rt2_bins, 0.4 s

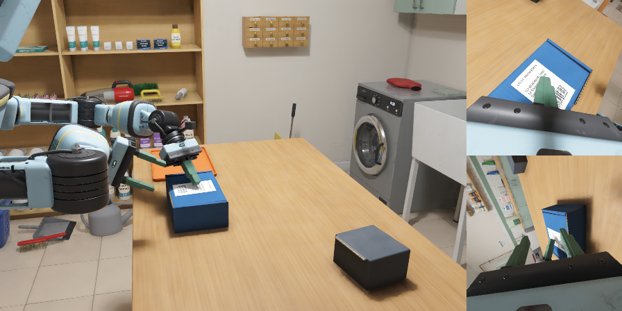R 514 27 163, 89 4 -46, -46 -2 -89, 60. L 625 130 96, 36 -65 -67, -87 -49 1, 0. Base. Camera 511 -980 573, 19 92 -34, 98 -20 0

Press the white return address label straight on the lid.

0 117 95 145 128 128 128 115 124 127 123 128 127 129 255 128 128 128
